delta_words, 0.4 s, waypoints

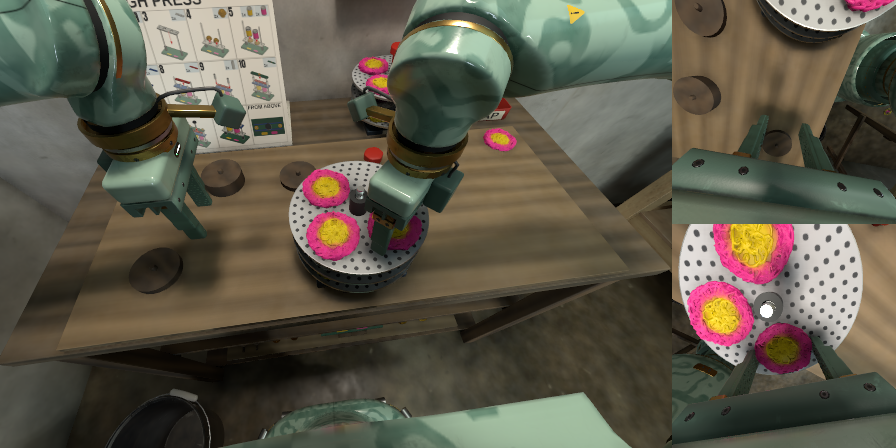R 82 299 199, 0 100 0, 61 0 80, 73. L -184 286 207, 0 100 0, 13 0 -99, 44. Base. Head -7 56. Camera 430, 0 83 56, 100 0 0

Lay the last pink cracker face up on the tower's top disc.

R up 6 open 12 L right 0 tipaway 0 B500500500
